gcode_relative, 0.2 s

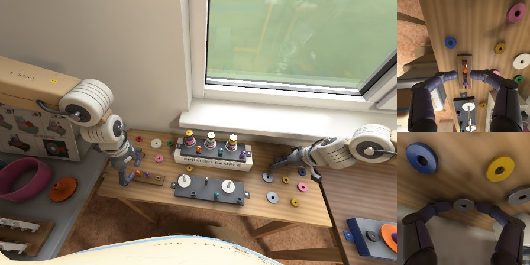R 439 -274 2, 33 23 -91, -56 83 0, 46, tips 0 -31 130, 0 31 130. L 303 257 63, 0 0 -100, 100 -6 0, 22, tips 0 19 130, 0 -19 131. Base. Camera 99 9 584, 61 8 -79, 12 -99 0

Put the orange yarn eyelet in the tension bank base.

T1 G91 G1 X0.0 Y0.0 Z0.0 A0.0 B0.0 C0.0 S46.0
